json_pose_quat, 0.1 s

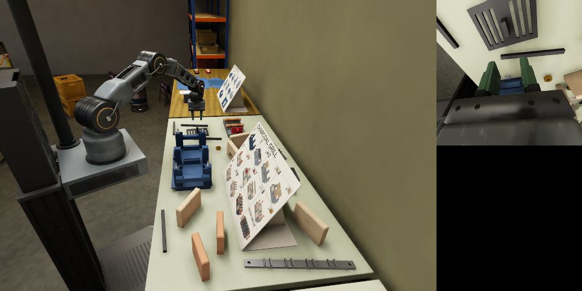R 595 230 122, -1 0 -100, 86 -51 -1, 36. Base. Camera -24 -881 682, 49 71 -51, 83 -56 2
{"arm": {"position": [0.595, 0.230, 0.122], "rotation": [0.002, -0.869, -0.494, 0.004], "gripper": 0.036}, "base": [0.000, 0.000, 0.000]}

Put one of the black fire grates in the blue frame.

{"arm": {"position": [0.607, 0.249, 0.093], "rotation": [0.002, -0.850, -0.526, 0.002]}}
